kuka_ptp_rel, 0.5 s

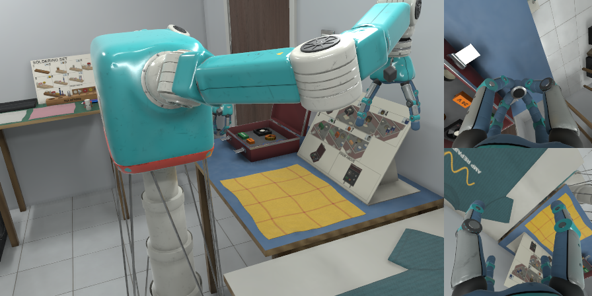R joints 66 81 -47 99 -82 103 125, 438 -416 344, 0 0 -100, 0 100 0, 126, tips 0 -73 123, 72 0 123, 0 72 123, -72 0 123. L joints 64 74 -89 123 -99 75 -100, 301 338 100, -20 10 -97, -94 -29 17, 20, tips 0 17 122, 17 0 122, 0 -17 123, -17 0 122. Torso joints 524. Base. Camera -145 -1058 620, 29 88 -37, 94 -34 -7

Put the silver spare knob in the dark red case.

L: PTP_REL {A1 1.87, A2 -7.91, A3 3.79, A4 -12.37, A5 7.65, A6 1.39, A7 13.14}
L: GRIP(5.4)
